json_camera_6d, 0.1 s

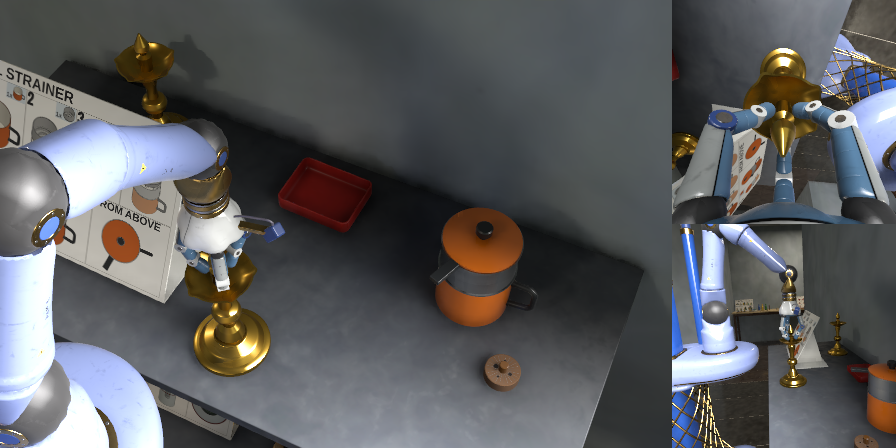R -167 63 1316, 0 61 79, -71 56 -43, 24, tips 0 -20 146, 17 10 146, -18 10 147. Base. Camera 1296, -1 -61 -79
{"arm": {"position": [-0.167, 0.063, 1.316], "rotation": [0.706, 0.561, -0.433, -0.708, 0.560, -0.430], "gripper": 0.024, "thumb": [0.000, -0.020, 0.146], "index": [0.017, 0.010, 0.146], "middle": [-0.018, 0.010, 0.147]}, "base": [0.000, 0.000, 0.000]}

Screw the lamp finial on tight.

{"arm": {"position": [-0.168, 0.063, 1.317], "rotation": [0.653, 0.600, -0.462, -0.757, 0.518, -0.398], "gripper": 0.019, "thumb": [0.000, -0.019, 0.146], "index": [0.013, 0.008, 0.146], "middle": [-0.017, 0.010, 0.147]}, "base": [0.000, 0.000, 0.000]}
